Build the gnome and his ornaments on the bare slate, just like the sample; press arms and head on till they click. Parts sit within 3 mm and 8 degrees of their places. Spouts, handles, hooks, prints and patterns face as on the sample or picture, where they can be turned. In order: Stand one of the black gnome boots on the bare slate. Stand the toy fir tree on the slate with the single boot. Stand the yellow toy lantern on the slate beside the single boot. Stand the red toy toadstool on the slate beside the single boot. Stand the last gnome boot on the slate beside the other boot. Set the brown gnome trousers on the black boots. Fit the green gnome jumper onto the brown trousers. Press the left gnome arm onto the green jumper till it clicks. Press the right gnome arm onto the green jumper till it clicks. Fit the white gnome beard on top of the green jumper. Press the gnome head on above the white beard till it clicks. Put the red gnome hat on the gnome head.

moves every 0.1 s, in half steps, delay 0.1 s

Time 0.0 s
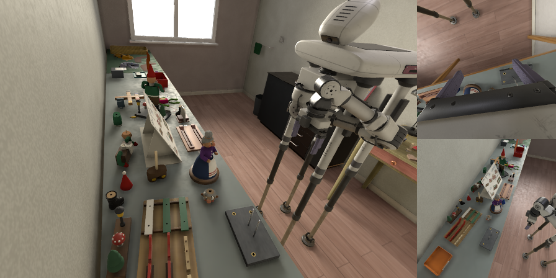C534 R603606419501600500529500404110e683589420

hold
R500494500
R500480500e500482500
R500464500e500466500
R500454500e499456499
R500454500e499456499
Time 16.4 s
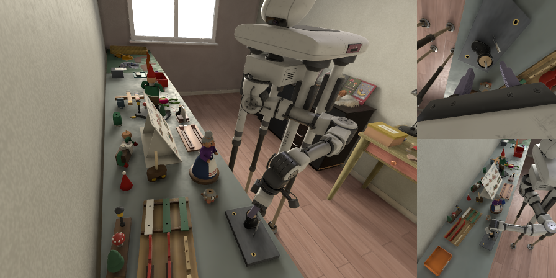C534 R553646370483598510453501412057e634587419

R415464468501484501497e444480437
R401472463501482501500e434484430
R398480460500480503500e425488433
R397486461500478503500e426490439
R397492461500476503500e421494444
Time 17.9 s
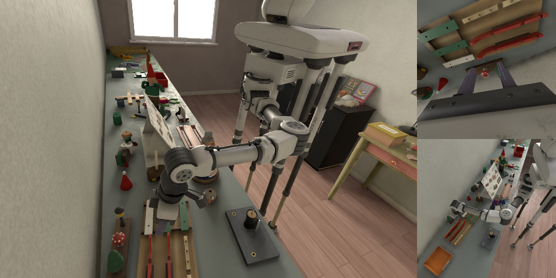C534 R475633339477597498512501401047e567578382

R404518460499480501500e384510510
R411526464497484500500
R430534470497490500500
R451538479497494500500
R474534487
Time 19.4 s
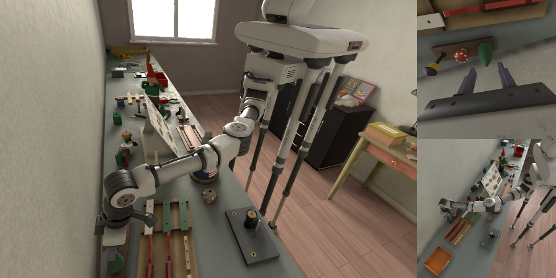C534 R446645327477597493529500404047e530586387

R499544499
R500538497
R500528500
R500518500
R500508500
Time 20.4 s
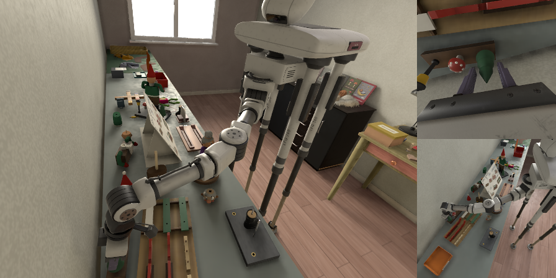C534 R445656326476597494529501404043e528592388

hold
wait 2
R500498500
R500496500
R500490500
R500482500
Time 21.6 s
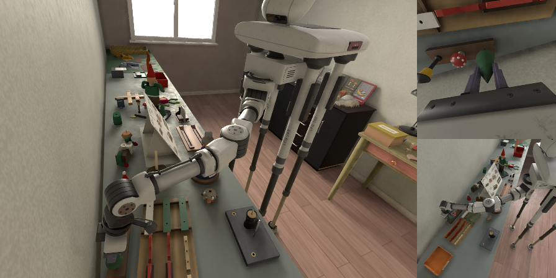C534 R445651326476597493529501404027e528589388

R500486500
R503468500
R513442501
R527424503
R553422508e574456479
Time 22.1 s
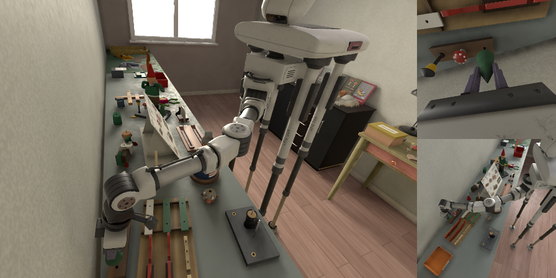C534 R446644326476597493529501404027e531586387

R577432511e598456476
R595452512e615472481
R604468512e618480487
R608482513e617486497
R610488514e616490504
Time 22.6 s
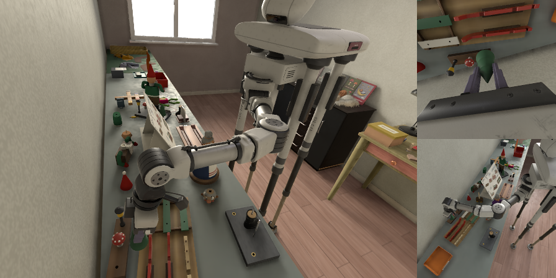C534 R468629330476597493530500405027e557576382

R611496516e614498513
R611500516e608502519
R611504516500502500500e606502524
R611506516e600502530
R610508514e593504535
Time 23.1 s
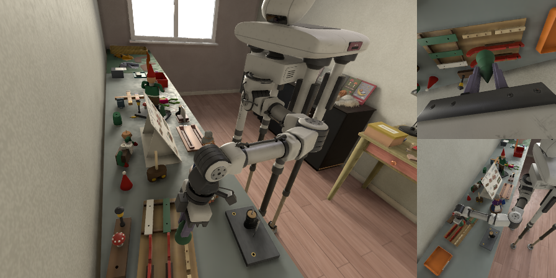C534 R498627335476597493529500404027e588575386

R610512514e591508540
R610514514e585510543
R610518514e584514548
R608524513e576514551
R605530513
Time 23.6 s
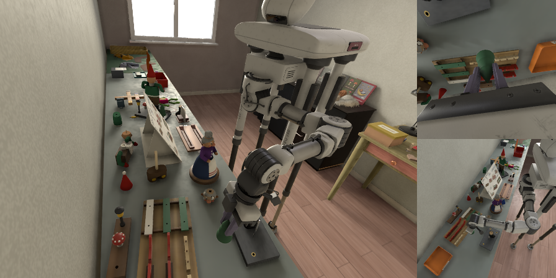C534 R527631339476597493529501404027e612577398

R597542513
R587552512
R560558509e535526533
R536556506
R517544502
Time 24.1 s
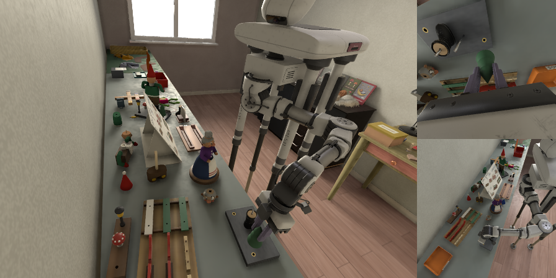C534 R551643343476597494529501404027e628585411

R506526500
R500512500
R500506500
hold
hold
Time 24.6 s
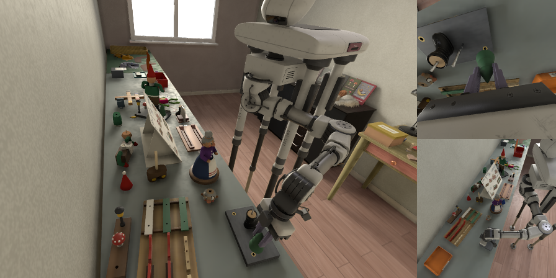C534 R553650343476597494529501404027e629588412

hold
R500500500
R501504499499500501500
R503508500
R503510500499500501500
R501510499
R500510500
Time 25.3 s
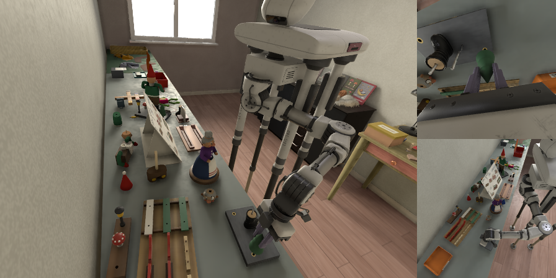C534 R554651343475597493529500404027e629590413

R500510500
R501510501
R501510501
R500510500
R500510500
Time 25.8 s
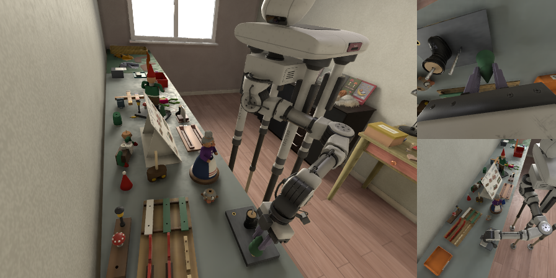C534 R554654343475597493529500404027e629591413

R500510500
R500510500e499496499
R500510500
R500508500
R500510500
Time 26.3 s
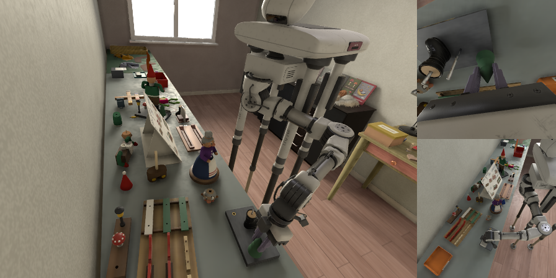C534 R554657343475597493529500404027e629591413

R500508500
R500500500
R500498500
hold
hold
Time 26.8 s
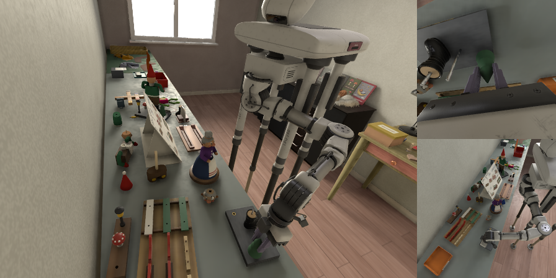C534 R554657343475597493529500404027e629592413

hold
hold
R500500500500500500520
R500498500
hold
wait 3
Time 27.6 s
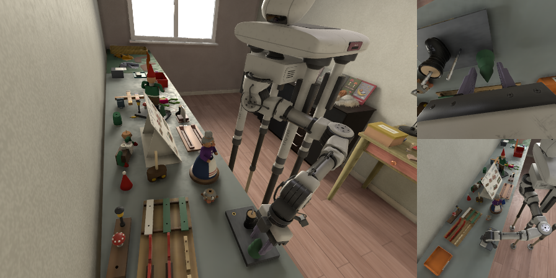C534 R554657343475597493529500404047e629592413

hold
R501490501
R501478501
R500456500
R499434499
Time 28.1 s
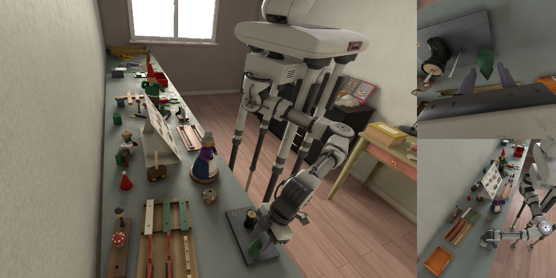C534 R554654343475597493529500404047e629591413

R480430504e494460492
R455438507e481458479
R427452511501500496500
R407466515503500494500
R396474518503500494500
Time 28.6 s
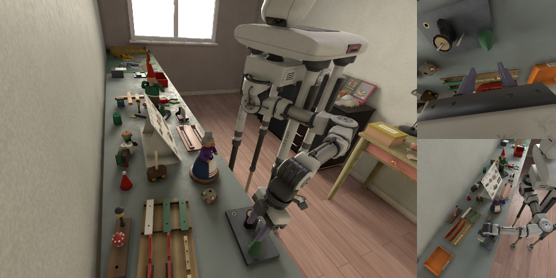C534 R548640344476597493529500404047e625581409

R395484520503500494500e434476447
R393488518501500493500e424474446
R393490518501500493500e419480449
R393494518503500494500e410488452
R393492518503500494500e406486457
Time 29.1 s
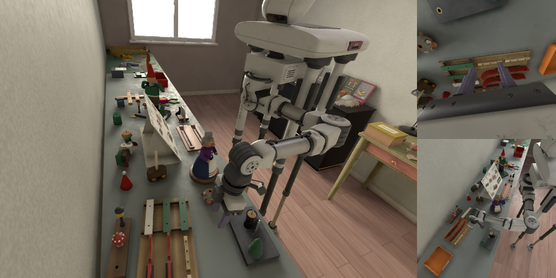C534 R517634349483598495529500404047e606575394

R393494518501500493500e401486463
R395494520503500491500e394490467
R395498520503500491500e393492474
R393500518501500493500e390494480
R395500520501500493500e388498489
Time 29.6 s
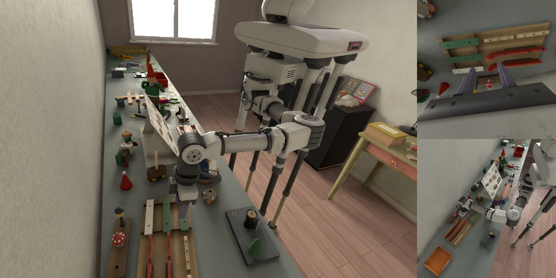C534 R487632354491600498529500404047e578572384

R393500521503500494500e387500496
R395504520503500494500e383504503
R395506520501500493500e383506512
R397512519500500494500e382514519
R400518517501500496500e388516527
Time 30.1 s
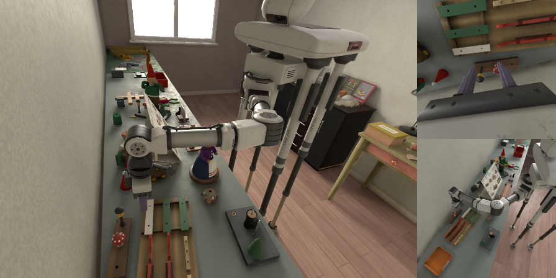C534 R458632358497600500529500404047e546572384

R418528514
R440534512499500499500
R465534506
R485526502500500500500
R496514499
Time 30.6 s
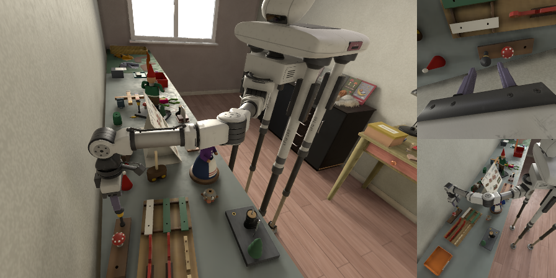C534 R439639362500600500529500404047e524578390

R499506499
hold
hold
hold
R503514500
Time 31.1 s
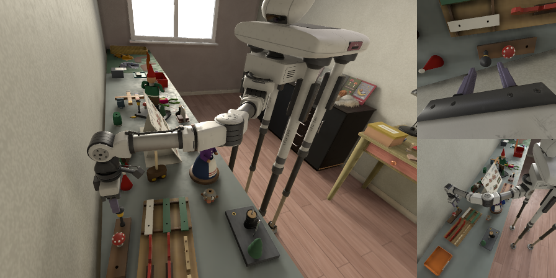C534 R438641361500600500529500404047e523579390

R503528503
R504542504
R503548503e503518497
R503542500
R500526500
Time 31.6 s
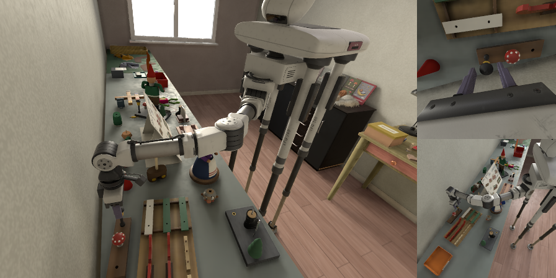C534 R439651362500600500529500404047e524583390

R500512500
hold
hold
R500500500500500500477
hold
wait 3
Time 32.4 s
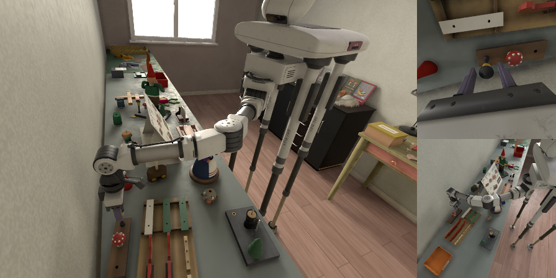C534 R439653362500600500529500404047e524585390

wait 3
R500500500500500500495
R500498500
R500492500
R500486500
R500480500
